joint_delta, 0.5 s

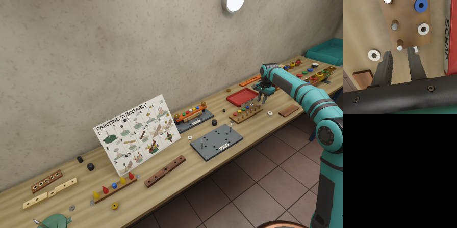R joints -22 19 78 0 82 61, 797 297 81, 0 0 -100, 63 78 0, 26. Base. Camera -304 449 840, 70 33 -64, 35 -93 -11

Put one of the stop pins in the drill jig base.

R500503538500459500500
